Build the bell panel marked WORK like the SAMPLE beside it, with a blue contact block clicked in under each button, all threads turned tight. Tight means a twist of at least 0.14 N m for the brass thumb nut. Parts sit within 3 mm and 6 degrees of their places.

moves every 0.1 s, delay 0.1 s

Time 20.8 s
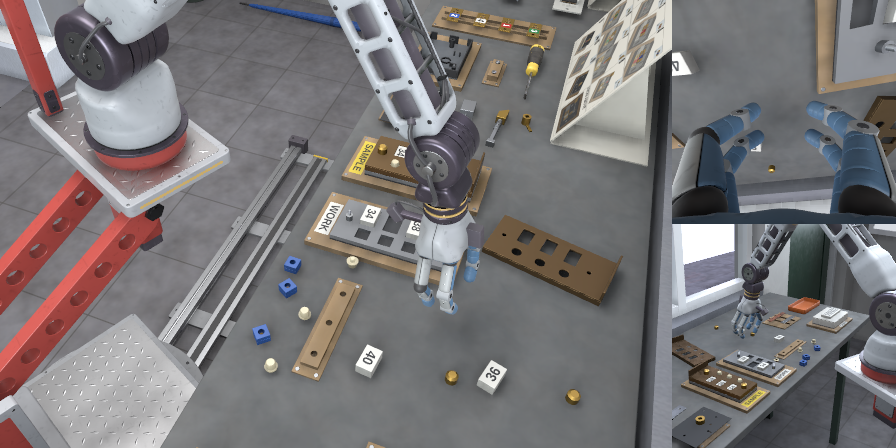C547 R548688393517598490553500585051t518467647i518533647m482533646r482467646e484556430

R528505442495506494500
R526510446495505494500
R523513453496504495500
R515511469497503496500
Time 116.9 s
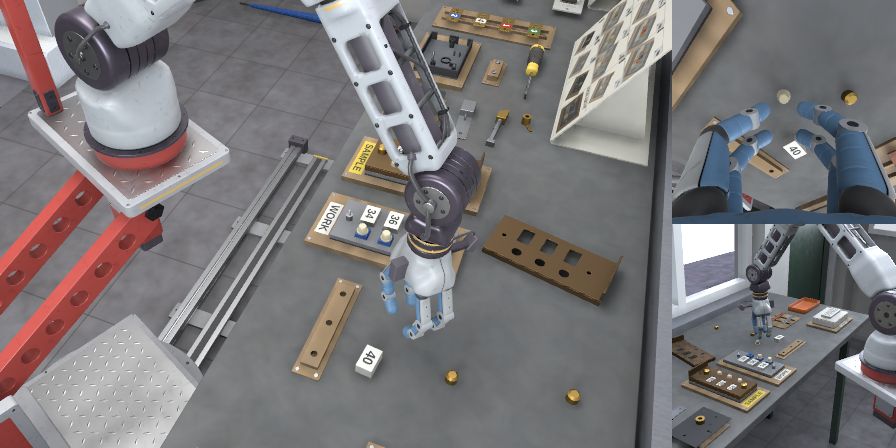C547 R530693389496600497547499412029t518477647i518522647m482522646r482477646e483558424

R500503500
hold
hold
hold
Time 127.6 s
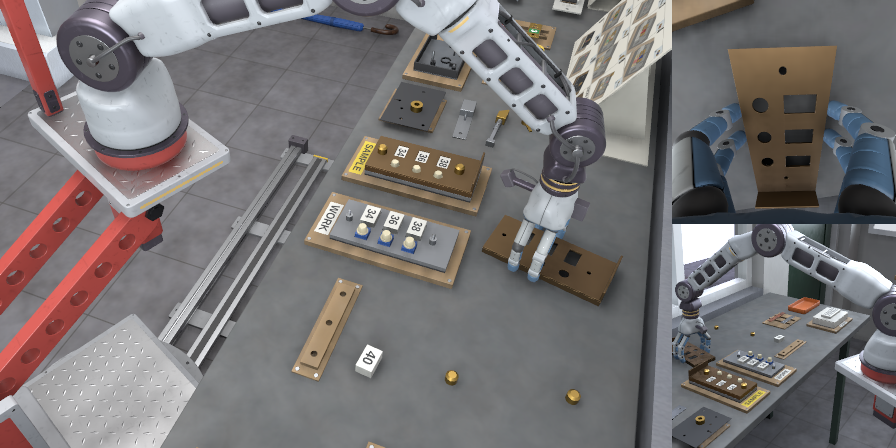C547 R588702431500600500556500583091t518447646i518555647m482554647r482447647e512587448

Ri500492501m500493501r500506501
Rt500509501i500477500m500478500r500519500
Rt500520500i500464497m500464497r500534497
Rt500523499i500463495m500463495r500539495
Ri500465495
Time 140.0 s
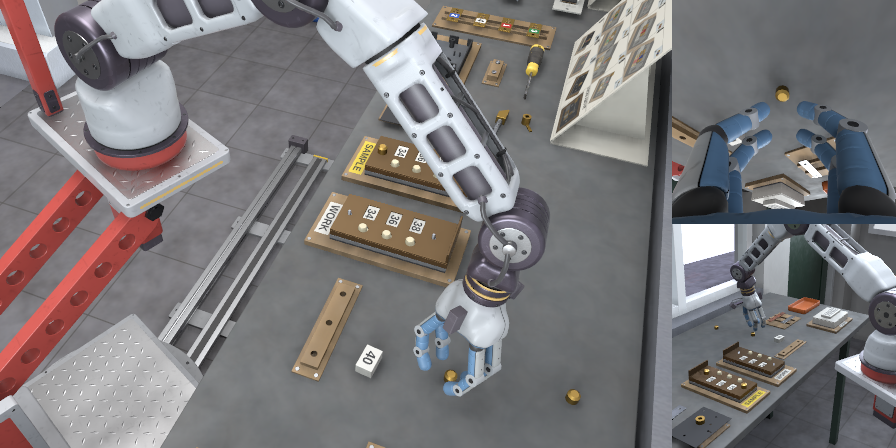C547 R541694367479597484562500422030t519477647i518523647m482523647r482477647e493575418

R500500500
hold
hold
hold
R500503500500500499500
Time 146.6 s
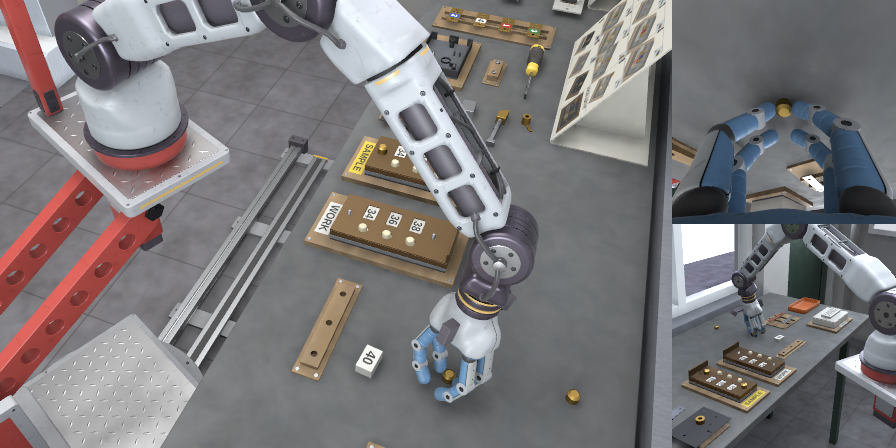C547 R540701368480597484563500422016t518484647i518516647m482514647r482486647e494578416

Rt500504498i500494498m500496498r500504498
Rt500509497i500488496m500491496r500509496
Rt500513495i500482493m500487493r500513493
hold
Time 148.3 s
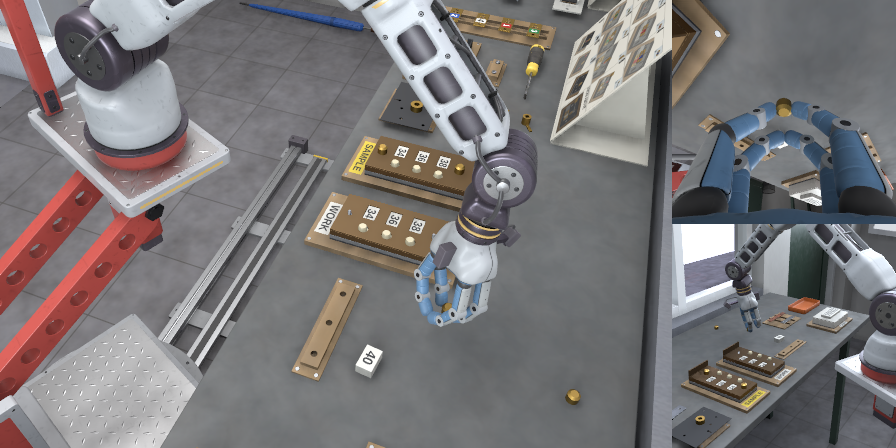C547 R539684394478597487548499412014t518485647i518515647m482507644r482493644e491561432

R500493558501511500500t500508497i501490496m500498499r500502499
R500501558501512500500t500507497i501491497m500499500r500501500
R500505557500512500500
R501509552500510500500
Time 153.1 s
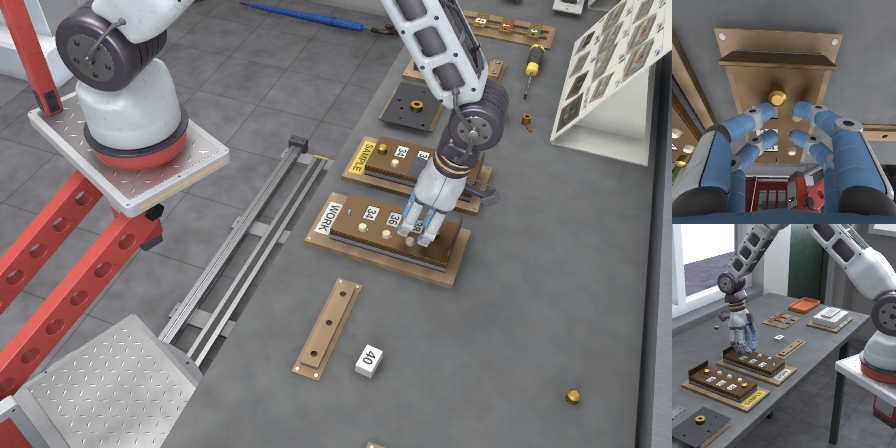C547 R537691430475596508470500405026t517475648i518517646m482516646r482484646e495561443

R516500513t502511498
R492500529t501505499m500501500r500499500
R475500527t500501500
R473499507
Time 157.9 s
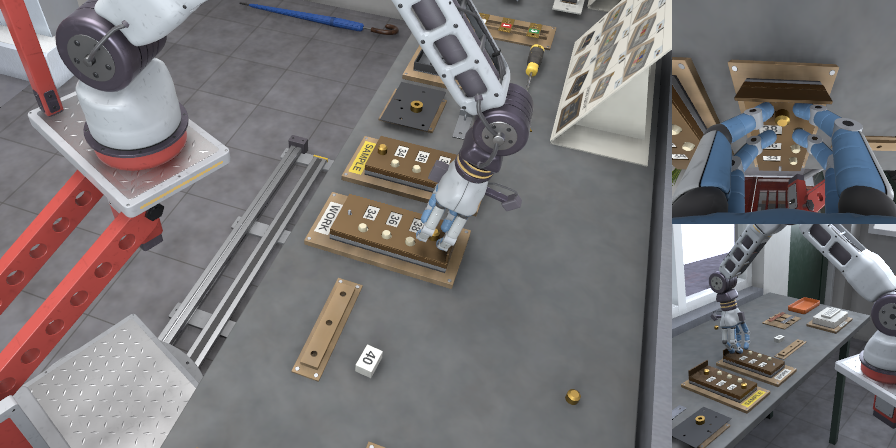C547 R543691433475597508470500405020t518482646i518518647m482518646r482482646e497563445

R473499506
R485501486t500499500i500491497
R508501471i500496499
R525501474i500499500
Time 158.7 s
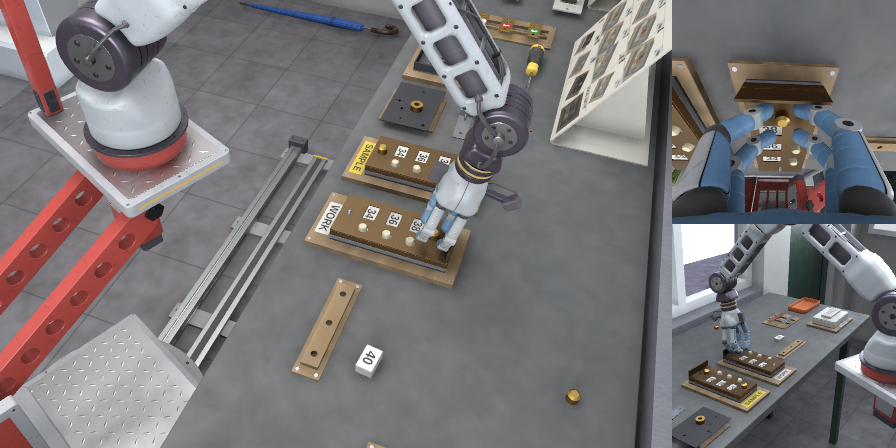C547 R542692434475597508470500405021t519482646i518520647m482518646r482482646e497562446

R472499506
R484501486i500490497
R508501471i500496499
R526501473i500499500
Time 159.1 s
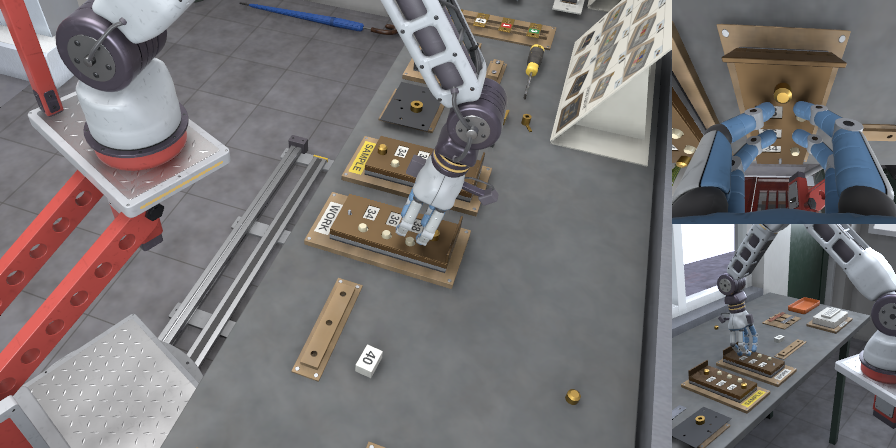C547 R535691433475597508470500405019t518482646i518518646m482518646r482482646e493558446

R528501493
R516500513t501510498
R492499529
R475500527t500501500
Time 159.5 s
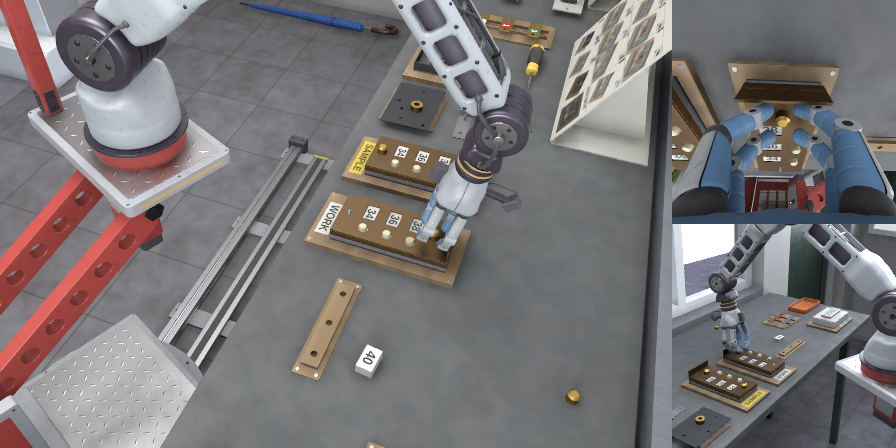C547 R542692434475597508470500405021t518483647i518519647m482518646r482482646e496562446

R473499507
R485501486t500499500i500491497
R507500470i500496499
R525501473i500499500
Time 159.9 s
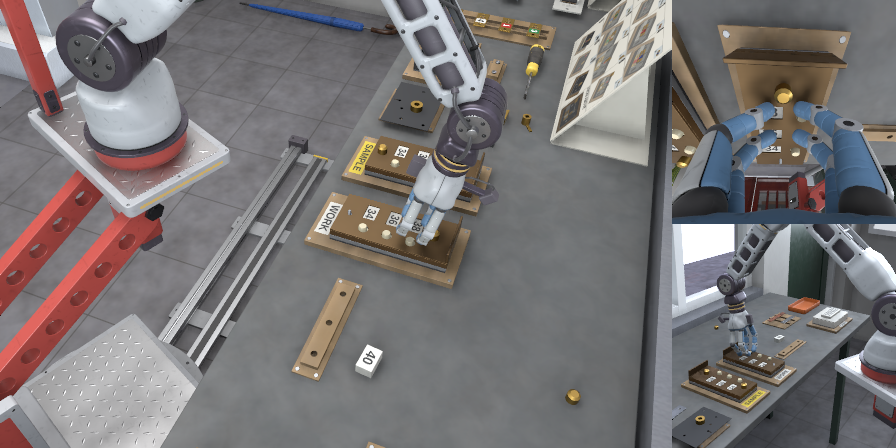C547 R536692431475596508470500405022t518480647i518518646m482518646r482482646e494560444

R528501493
R516500514t502511497
R492499529t501506498
R475500527t500501500
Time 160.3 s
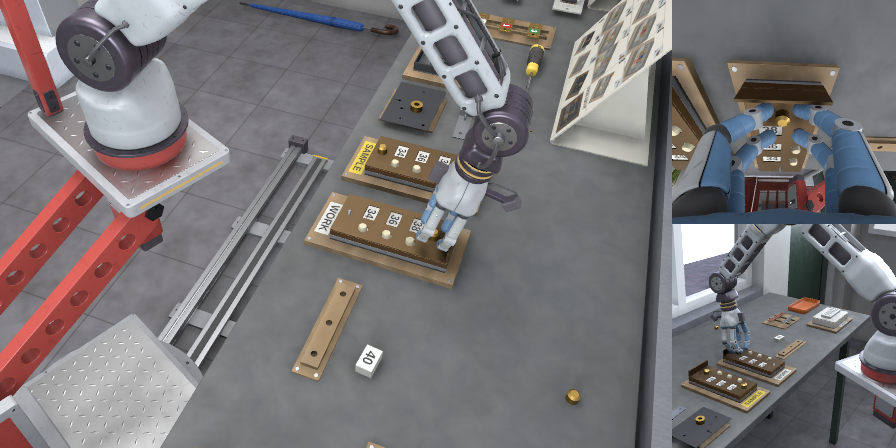C547 R543692433475597508470500405020t519482646i518518647m482518646r482482646e497563444

R473500506
R485501486i500491498
R508500471
R525501474i500499499
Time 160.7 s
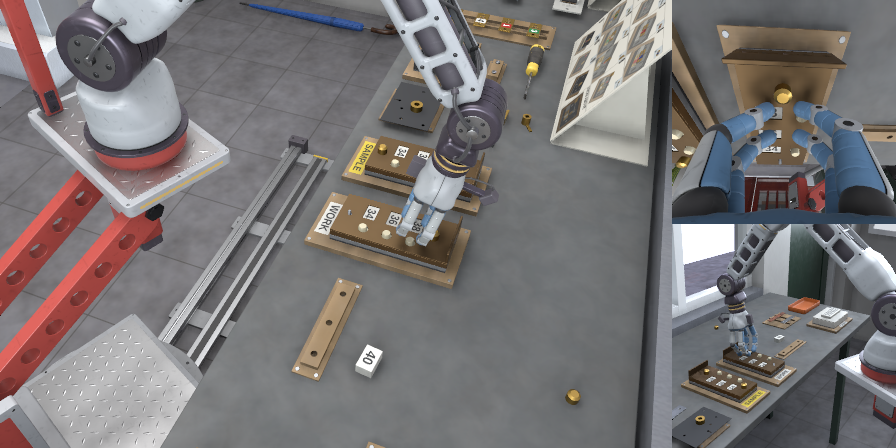C547 R536692431475596508470500405022t518480647i518518647m482518646r482482646e494560444

R527501493
R517501513t502510497i500501500
R493500529t501506498
R476500529t500501500
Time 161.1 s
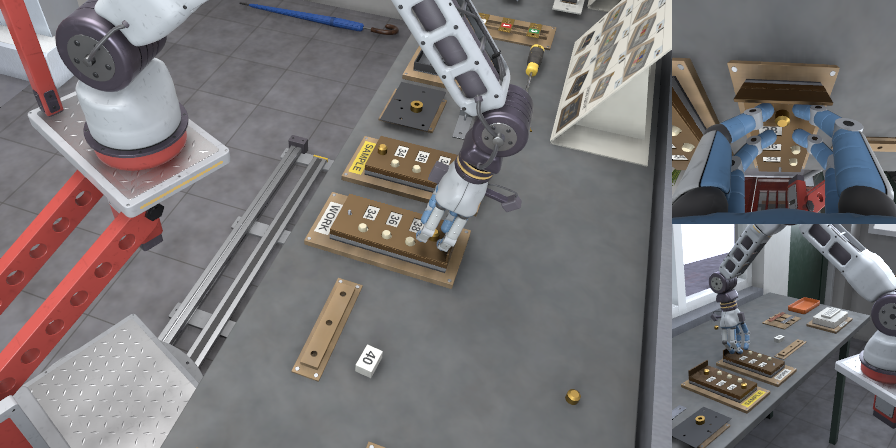C547 R543692433475597508470500405019t518482646i518518646m482518646r482482646e497563444

R476499519
Ri500490498
Rt500499500
Ri500498500
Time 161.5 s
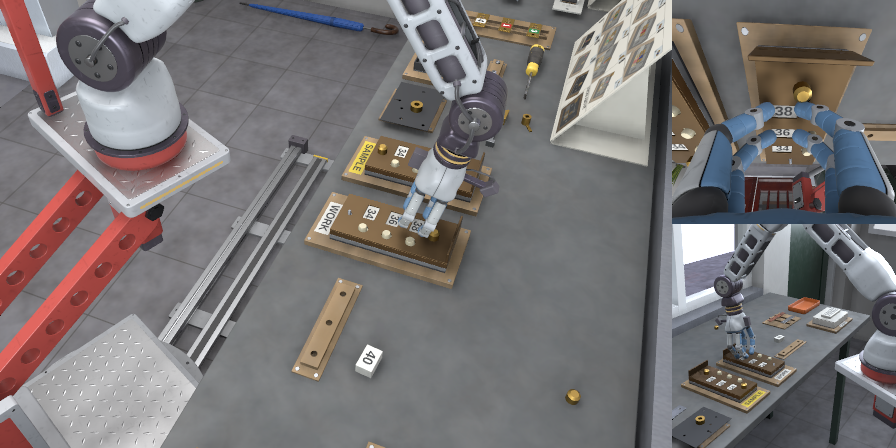C547 R536692439475597508470500405020t518482646i518518646m482518646r482482646e494558449

R499500498
R496500487
R495500476
R509500470
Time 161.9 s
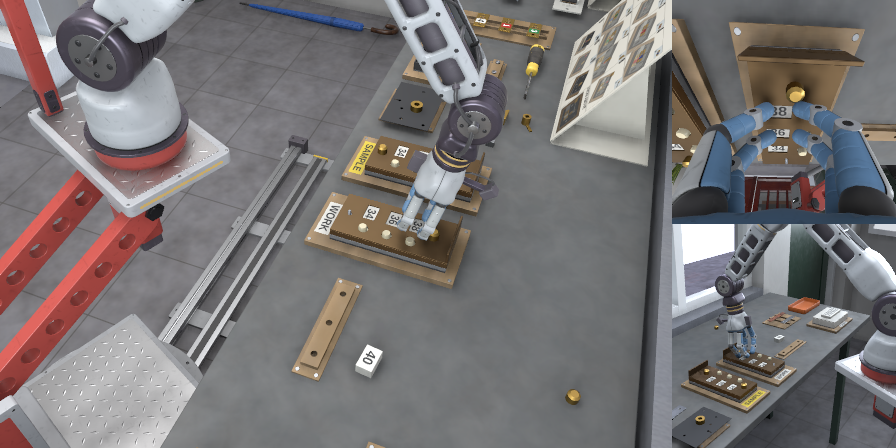C547 R535692434475597508470500405020t518482646i518518647m482518646r482482646e494559446

R525501474
R528501493
R518500511t502508498i500498500m500499500r500501500
R498500517t501504499i500501500m500501500r500499500
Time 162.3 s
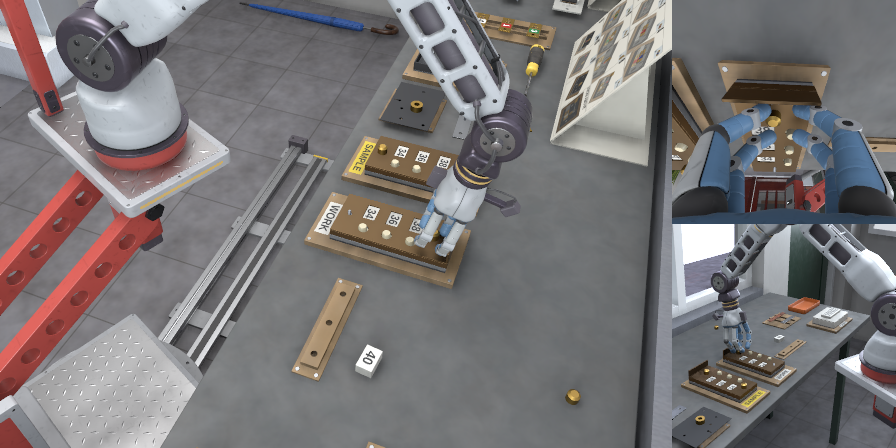C547 R543692431475596508470500405021t518481647i518517647m482517646r482483646e497563444

R485500508500498500500t500501500
R486500499500487500500
R494501497500474500500t500501500i500498500m500499500r500501500
R499502497500467500500t500505500i500495500m500496500r500504500
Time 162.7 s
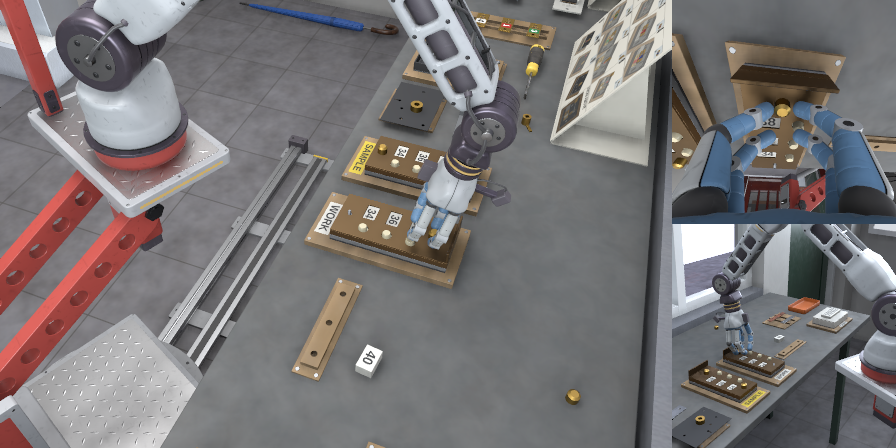C547 R539692432474597505481500402021t518482647i518518647m482518646r482482646e495561446

R499501497500468500500
R501501498500479500500t500499500i500500499m500496500r500504500
R502502500500491500500i500500499m500495500r500504500
Rr500504500
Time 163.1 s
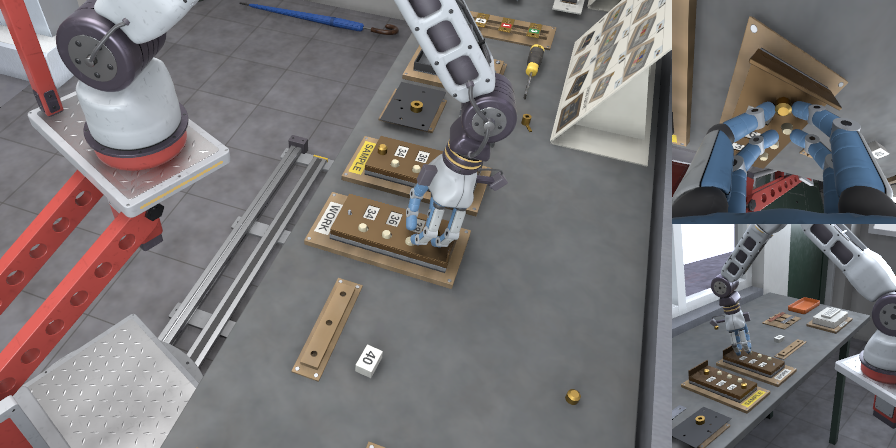C547 R539692431474597496518500402018t518483646i518517646m482513646r482486646e496560449

R500501500t500499500m500495500r500504500
Rm500495500r500505500
R500501500500501500500m500495500
R500501501500506500500m500495500r500505500
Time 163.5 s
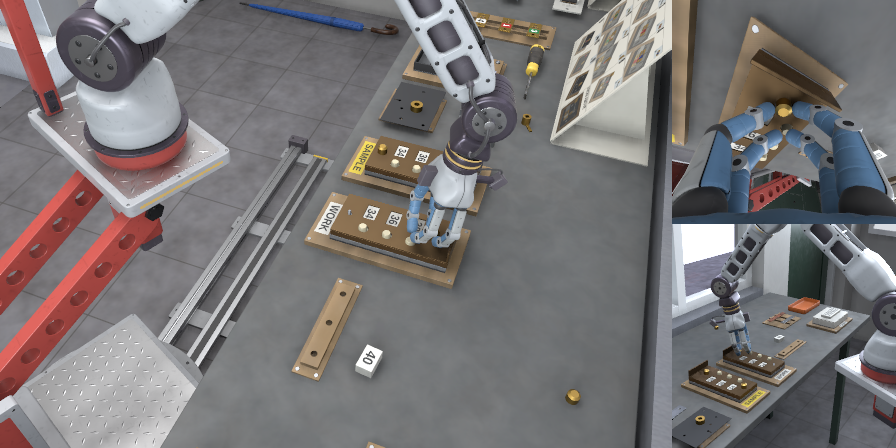C547 R539692431474597496518500402018t518483646i518517646m482508647r482491646e496560449

R500501501500513500500m500499500r500501500
R500501502500523500500t500514494i500480492m500480489r500520489
R500501503500530501500t500528485i500462477m500463472r500537472
R501500504500534501500t500536477i500453464m500454458r500546458
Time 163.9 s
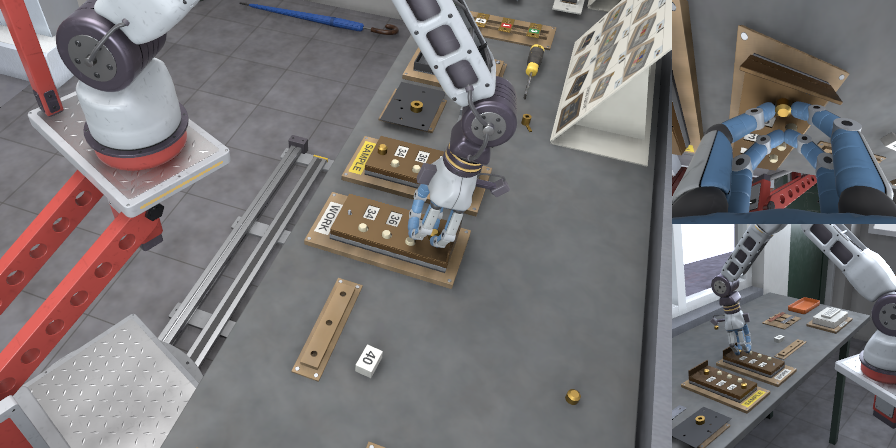C547 R539692432474597501496500400014t518485645i518515645m482505646r482494646e496561447

R501500503500533500500t500530482i500459472m500460467r500540468
R501500502500521500500t500524488i500467481m500467477r500533478
R500500500500508500500t500518492i500475488m500474484r500525485
Rt501521489i500471484m500470480r500529481
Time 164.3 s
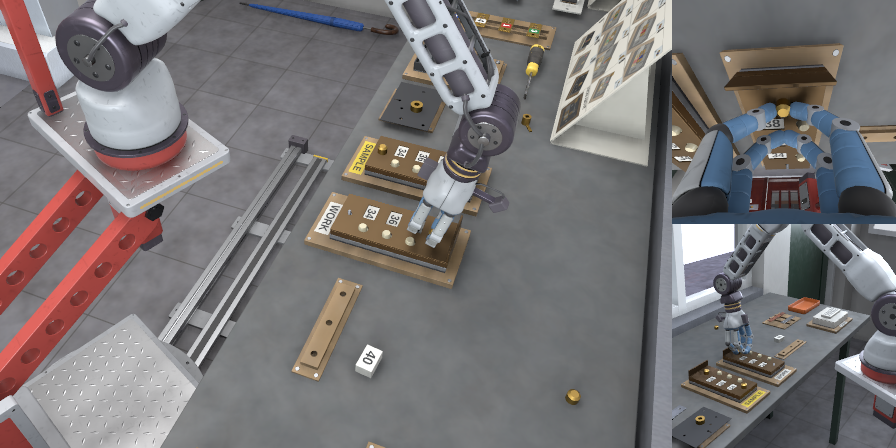C547 R539692433476596511460500408012t518485645i518513645m482504645r482495645e495561445

Rt501525486i500466480m500466475r500534476
R500500500500502500500t501531482i500460473m500460468r500540469
R501500501500513500500t500534479i500457469m500457463r500543464
R502501502500523500500t500535477i500455466m500456460r500544461
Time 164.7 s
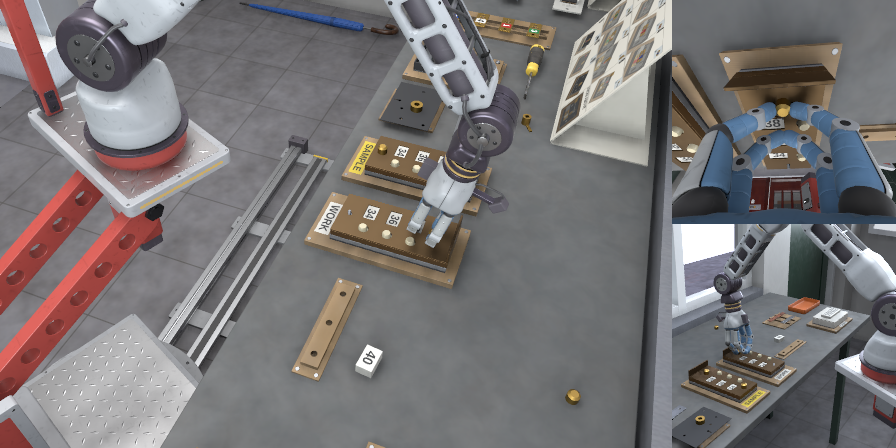C547 R539692433477596512454500411012t518486645i518513645m482504645r482495645e495561444

R501500501500518500500
R501500500500508500500t500534478
hold
hold
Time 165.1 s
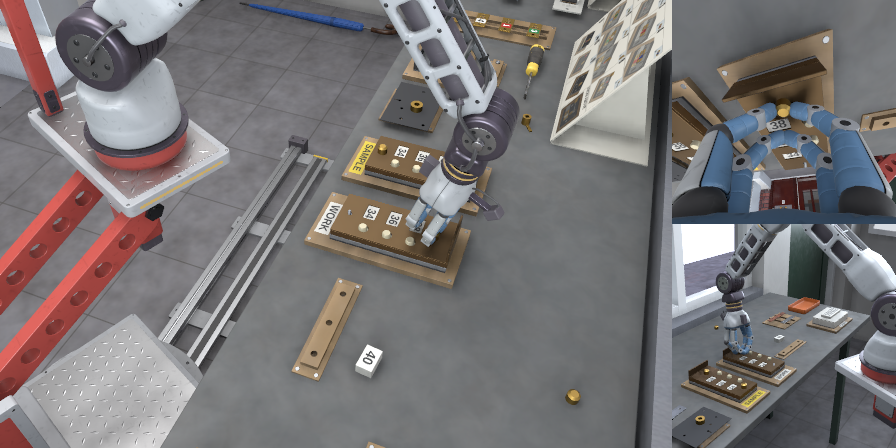C547 R540692434479596516440500420011t518486645i518513645m482504645r482495645e495561443

R501500500500513500500
R502500501500523500500
R501500501500519500500
hold
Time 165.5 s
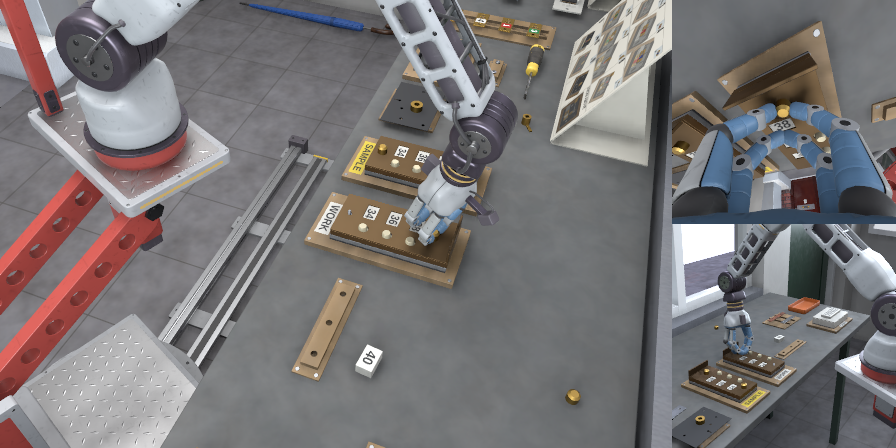C547 R540692435482596520426500433011t517486645i518513645m482504645r482495645e494560442

hold
R500500499500504500500
R501500500500508500500
hold
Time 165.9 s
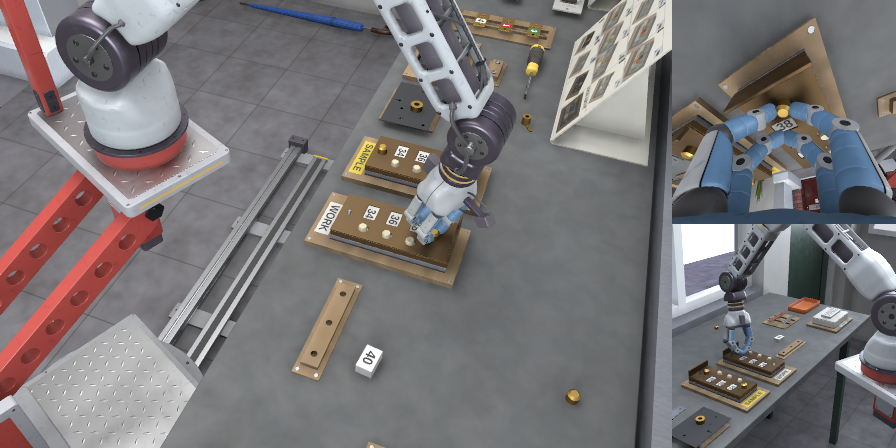C547 R540692435484596521422500438011t517486645i518513644m482504645r482495645e494560442

R500500499
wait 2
Rt501519491i499474487m500474484r500526484
R500499500t501500500i500499500m500499500r500501500
Rt500499500i500500501m500501500r500499500
Ri500501500
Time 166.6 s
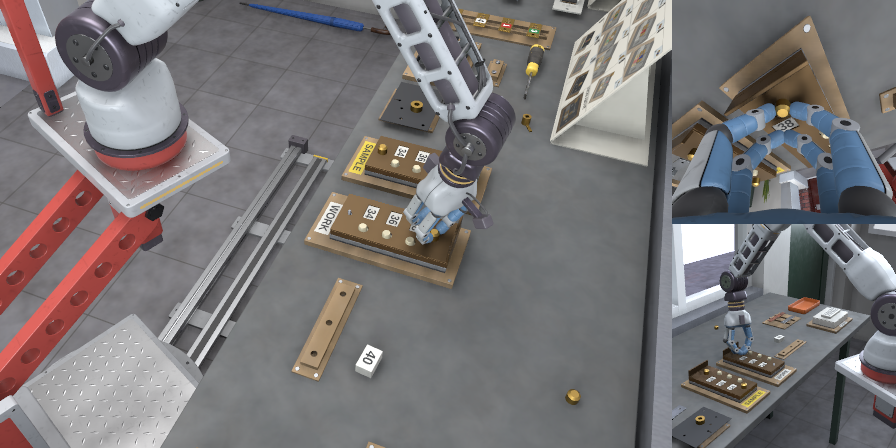C547 R540692435484596521420500440014t517484646i518514645m482506646r482494646e493560442

Rt500500499
Ri500500499m500500499r500500499
Rt500499499i500502499m500501499r500499499
R500500500500497500500t500499500r500499500
R498501498500480500500t500499500m500501500
R497501497500461500500r500499500
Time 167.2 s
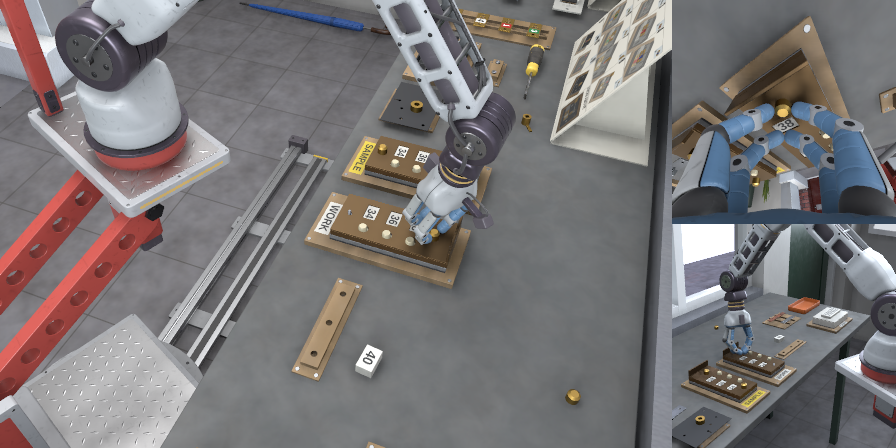C547 R540692435483596521422500437019t517482645i518517645m482508645r482492645e494560442

R497501496500450500500i500500501m500503501r500497501
R498500496500447500500t501499501i500503502m500502501r500499501
R498500495500447500500t501502502i500499502m500498502r500502502
R499500495500451500500t501502501i500498501m500497501r500503501
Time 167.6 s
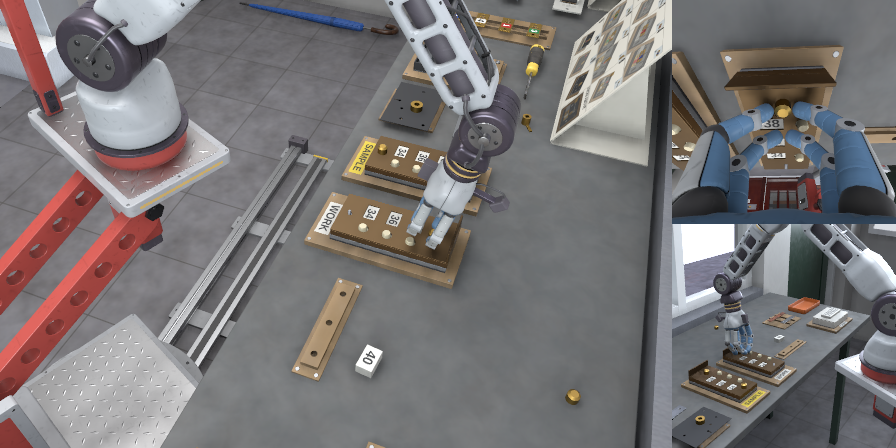C547 R539692432474596506480501402022t518481646i518518646m482510646r482490646e496561447

R500501497500468500500t501504500i500496500m500496500r500504500
R501501499t500505500i500501500m500496500r500504500
Rt500504498i500494498m500494497r500506497
Rt500506497i500491497m500490495r500510495
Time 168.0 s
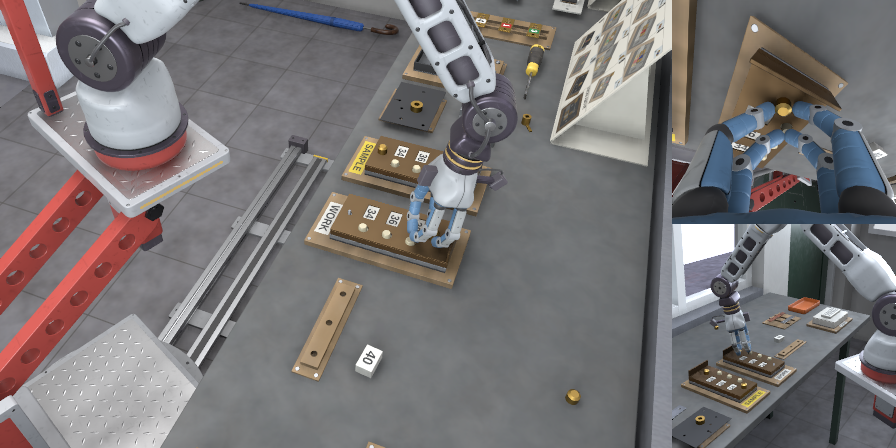C547 R539692431474596496518501402017t518484647i518517646m482507647r482493647e496560448

Rt500508497i500487496m500487494r500513494
Rt500509497m500487494r500513494
R500500501500505500500t500510497i500487496m500486494r500514494
R500501501500510500500t500511496i500486495m500485493r500515493
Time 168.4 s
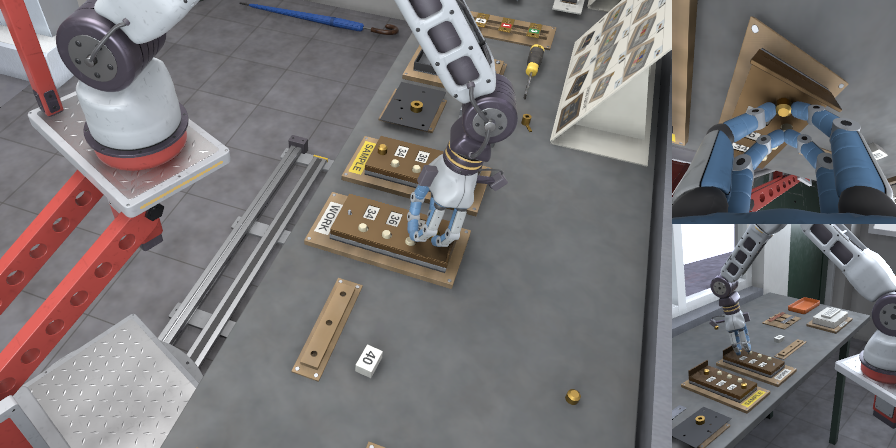C547 R539692431474597496517501402014t518485646i518515646m482505646r482494646e496561448

R500501501500514500500t500511496i500485494m500483492r500517492
R500501502500516500500t500512495i500484493m500482491r500518491
R500501502500518500500t501513494i500483493m500481490r500519490
R500501502500519500500t501514494i500482492m500480489r500520489
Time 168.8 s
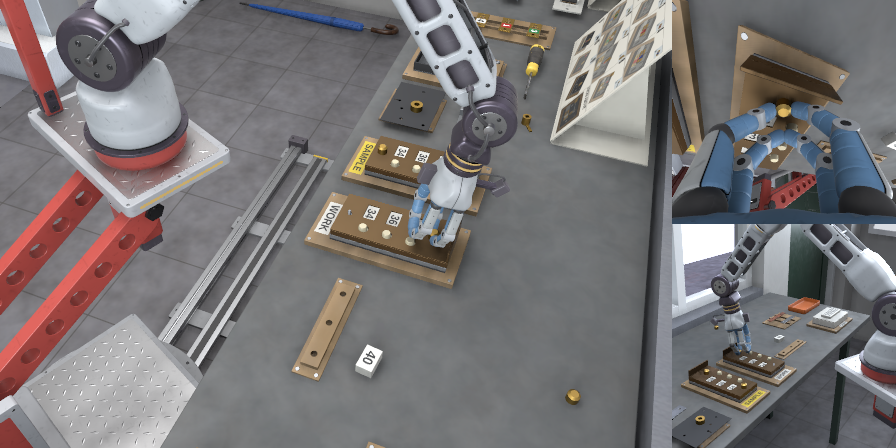C547 R539692432474597502494501400013t517485646i518515646m482505646r482494646e496561447

R500501501500513500500t501515494i500480492m500479489r500521489
Rt501516493i500479491m500478488r500523488
Rt501517493i500478491m500477487r500524487
Rt501518492i500477490m500476486r500525486
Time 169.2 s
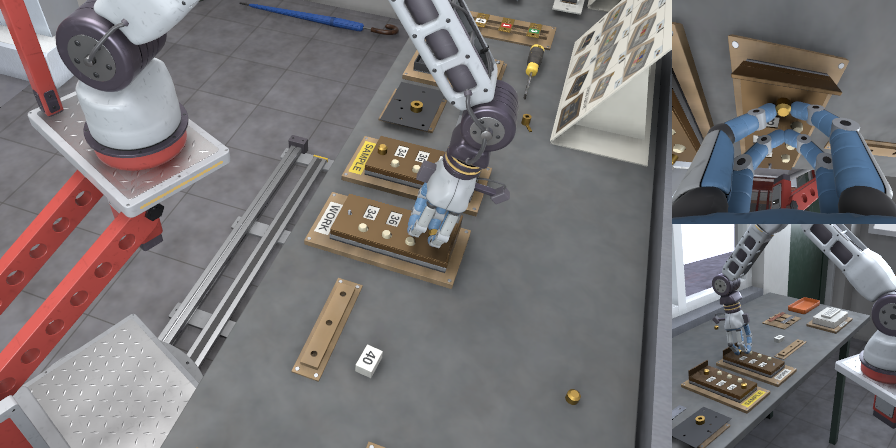C547 R539692432474597505483501401013t517485646i518514646m482505646r482495646e496561446

R501500500500501500500i499476489m500474485r500526485
R501501500500508500500t501519491i499475488m500473484r500527484
R501501501500514500500t501520490i499474487m500472483r500528483
R501500500500511500500t502521490i499473486m500471482r500529482
R501500500t502522489i499472485m500470481r500530481
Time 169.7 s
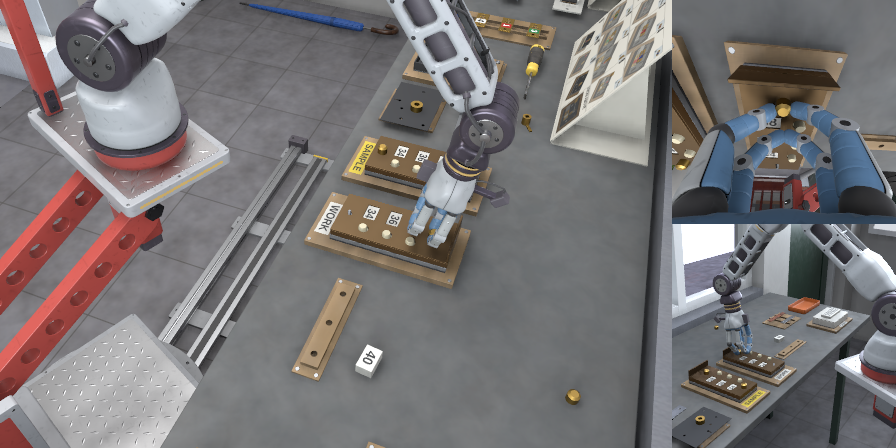C547 R539692433475597508471501404013t517486646i518514646m482505646r482495646e495561445

Ri499471485m500469480r500531480
R501501500499501500500t501523488i499470484m500468479r500532479
Rt501524488i499469483m500467478r500533478
Rt501525487i499468482m500466477r500534477
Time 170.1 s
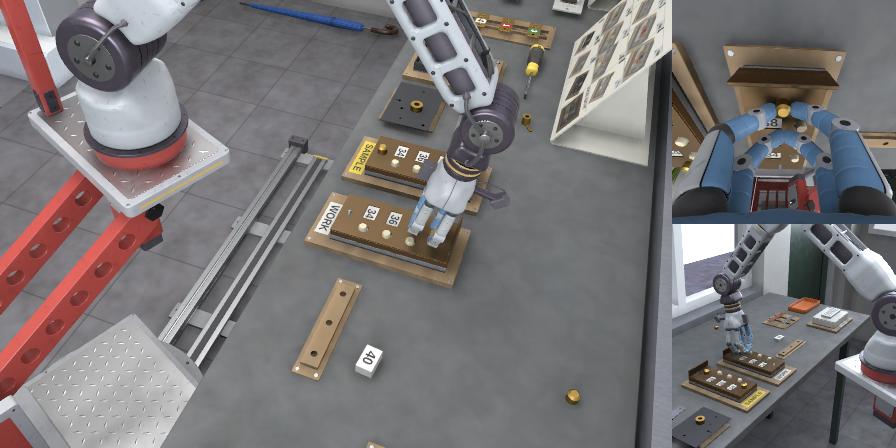C547 R539692433475597508470500405012t517486646i518514646m482504646r482495646e495561445

R500500499500501500500i499466481m500466476r500535476
R500500500500508500500t502526486i499465480m500465475r500536475
R501500501500514500500t502527485i499465479m500464474r500537474
R501500500500512500500t502528484i499464478m500463472r500537472
Ri498463477m500462471r500538471
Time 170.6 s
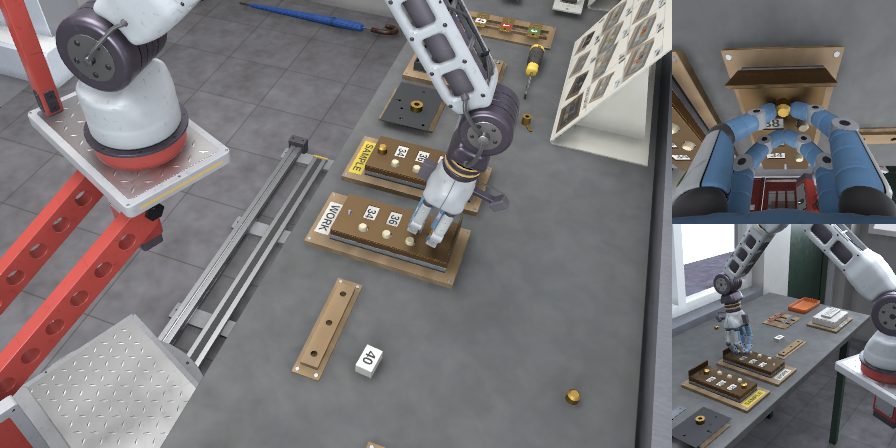C547 R539692433476597511459500409012t517486646i518514645m482504646r482495646e495561444

Rt501529483i498462476m500461470r500539470
Rt501530482i498461475m500460469r500540469
R500500499500502500500t501531482i498460474m500460468r500540468
R501500500500507500500t502531481i498460473m500459467r500541467
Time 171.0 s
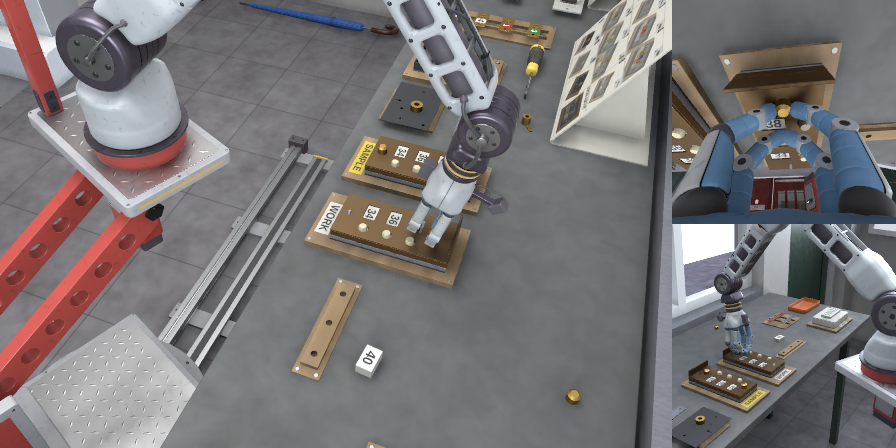C547 R539692433477597512456501410012t517486646i518514645m482504646r482495646e495561444

R501500500500512500500t502525487i499467482m500466477r500534477
R501500500499510500500t501509496i499488495m500487494r500513494
R501499499499505500500t500499500i500500501m500500501r500500501
Ri500501500m500501500r500499500
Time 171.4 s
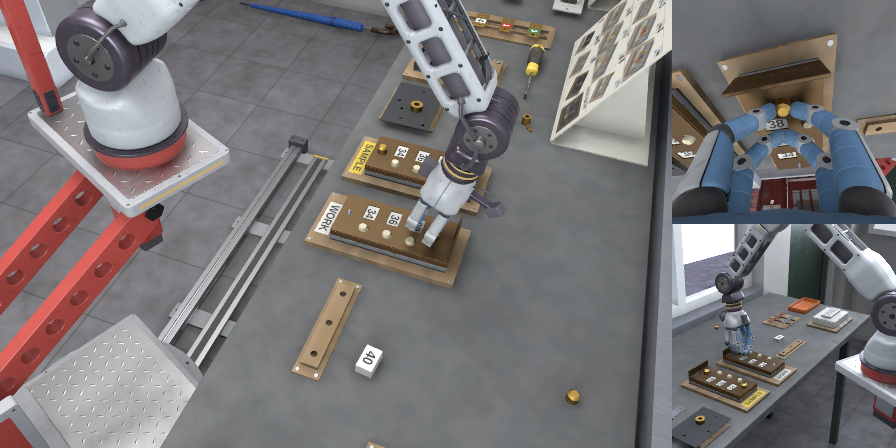C547 R539692434478597514447500416014t517484646i518515646m482505647r482494647e495561444

Rt500500499
Rt500500499i500501500m500500499r500500499
Rt500499499i500503499m500502499r500498499
Rt500495500i500506500m500506500r500494500
Rt501495500m500510500r500490500
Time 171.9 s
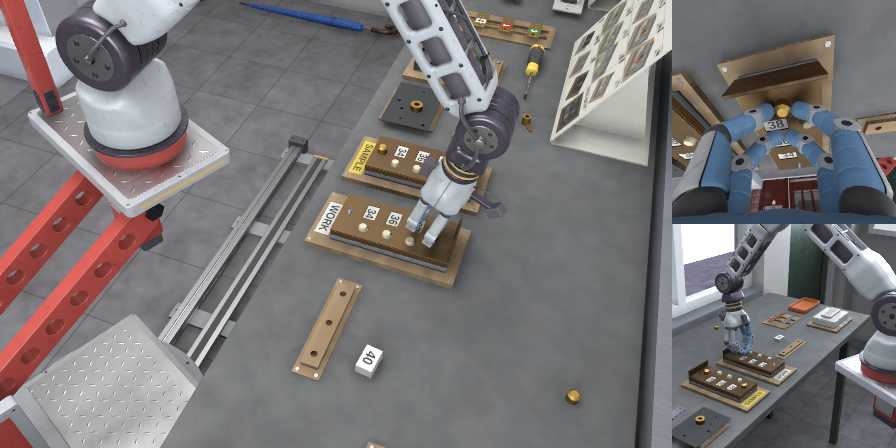C547 R539692433478597514446500416019t517482646i518517646m482508646r482492646e495561444

Ri500503501m500510500r500490500
Rt501500500i500500501
R500499500t501502500m500504500
R500494500t500503500i500498500
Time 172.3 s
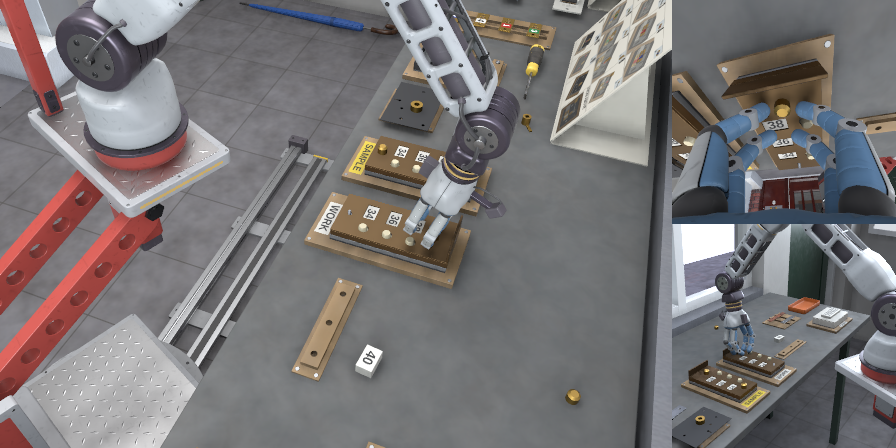C547 R539692433478597514446500416028t518477646i518521646m482517646r482482646e495561444

R501488498500498500500t500503500
R506482488500490500500
R513480476500479500500t500498500i500503500m500503500r500497500
R521485460500466500500t500496500m500504500r500496500
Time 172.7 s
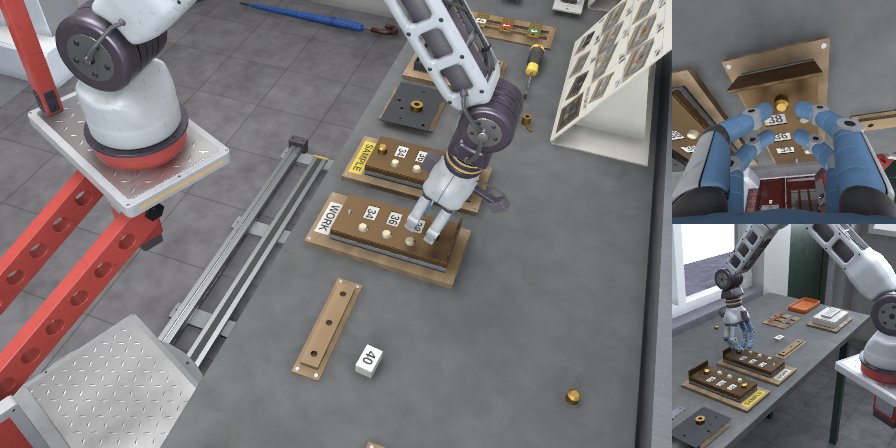C547 R541686430477597512454500411023t518481646i518519647m482519646r482481646e493559443

R527492449500456500500
R531498442500451500500
R532499441500450500500i500501500
R533501441499449500500
